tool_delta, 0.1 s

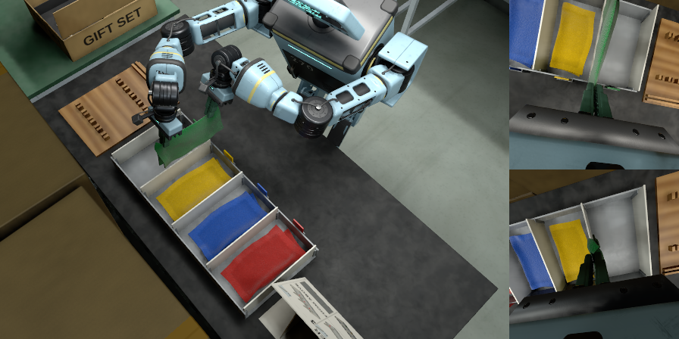R -283 1270 829, -16 98 -13, -65 -1 76, 6. L -149 1270 940, -31 91 -27, -65 0 76, 4. Base. Camera 1479, 0 87 50, 100 0 0

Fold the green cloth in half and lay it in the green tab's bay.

R500500500500500500501 L500500500500500500498 B504469499
